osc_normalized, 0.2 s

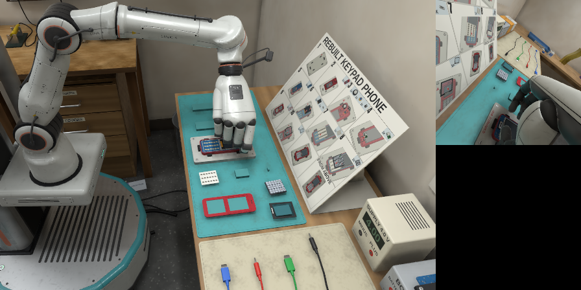R 666 -107 30, -1 0 -100, 11 -99 0, 18, tips 24 39 155, 24 95 156, 9 62 102, -14 58 91, -31 56 82. Base. Camera 564 -819 704, 4 72 -69, 100 -3 2

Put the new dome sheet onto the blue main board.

[-0.163, -0.201, 0.022, -0.001, 0.002, 0.037, 0.63, 0.000, 0.000, 0.000, 0.000, 0.000, 0.000, -0.006, -0.001, 0.017, 0.000, -0.001, 0.010, 0.002, 0.000, 0.007, 0.000, 0.000, 0.000]
